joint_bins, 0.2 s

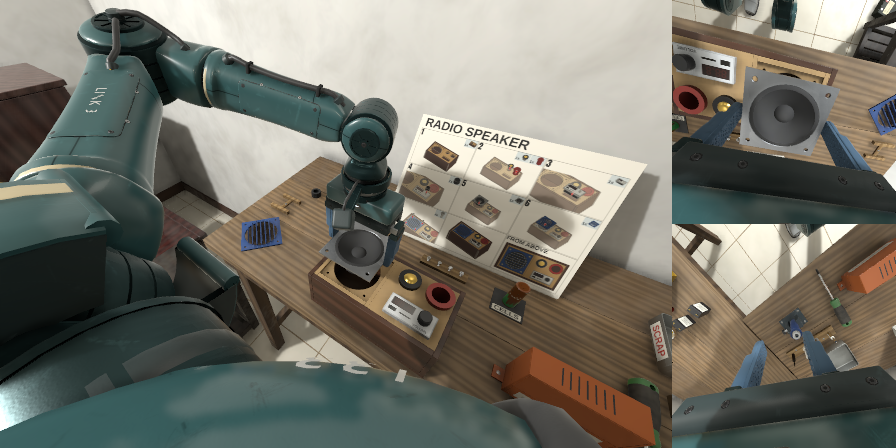R joints 118 90 -97 114 -81 108 -133, 334 -435 1063, 1 0 -100, 36 93 1, 49. L joints 113 53 -113 126 98 -78 70, 359 197 970, 0 -1 -100, -2 100 -1, 105. Torso joints 390. Base. Head 37 45. Camera 94 49 1320, 56 43 -71, 61 -80 0

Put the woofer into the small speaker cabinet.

128 128 128 128 128 128 128 113 124 127 126 128 123 131 129 219 128 128 128 128 128 128
